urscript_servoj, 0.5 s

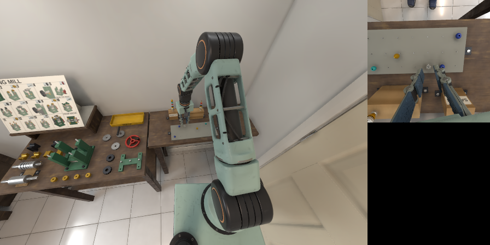R joints -8 47 7 97 -8 36 0, 536 119 55, 1 0 -100, -34 94 0, 28. Torso joints 414. Base. Camera -5 134 733, 62 -1 -79, -2 -100 0
servoj([-0.1455, 0.8235, 0.1143, 1.7002, -0.1446, 0.6203, -0.0075])
rq_move(204)
set_torso([0.414])
set_base([0.000, 0.000, 0.0000])

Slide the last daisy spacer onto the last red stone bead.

servoj([-0.1457, 0.8559, 0.1107, 1.6928, -0.1474, 0.5952, -0.0083])
rq_move(211)
set_base([0.000, 0.000, 0.0001])
